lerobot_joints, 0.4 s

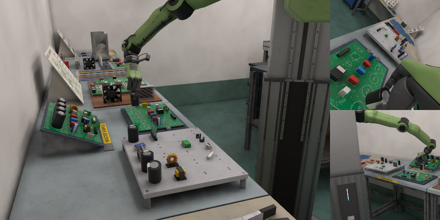R joints -57 64 33 69 33, 44 -664 60, 11 -14 -98, 86 52 3, 17, tips 15 24 124, 15 67 125, 6 45 62, -10 43 56. Torso joints 809. Base. Camera 1183 -227 414, -91 -24 -33, -25 97 -2
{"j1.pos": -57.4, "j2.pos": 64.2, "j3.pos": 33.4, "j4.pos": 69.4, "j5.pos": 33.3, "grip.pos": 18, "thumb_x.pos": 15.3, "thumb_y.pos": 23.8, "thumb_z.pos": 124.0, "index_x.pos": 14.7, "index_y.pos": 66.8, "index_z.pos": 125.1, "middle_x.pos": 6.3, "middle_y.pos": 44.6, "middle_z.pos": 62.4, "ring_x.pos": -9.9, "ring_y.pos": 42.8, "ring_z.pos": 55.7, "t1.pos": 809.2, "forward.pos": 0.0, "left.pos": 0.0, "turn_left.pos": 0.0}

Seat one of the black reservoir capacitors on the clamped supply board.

{"j1.pos": -58.4, "j2.pos": 63.8, "j3.pos": 32.2, "j4.pos": 70.5, "j5.pos": 30.8, "grip.pos": 2, "thumb_x.pos": 16.2, "thumb_y.pos": 42.2, "thumb_z.pos": 119.2, "index_x.pos": 17.8, "index_y.pos": 47.7, "index_z.pos": 119.1, "middle_x.pos": 6.3, "middle_y.pos": 44.1, "middle_z.pos": 62.8, "ring_x.pos": -9.9, "ring_y.pos": 42.8, "ring_z.pos": 55.6, "t1.pos": 809.2, "forward.pos": 0.0, "left.pos": 0.0, "turn_left.pos": 0.0}
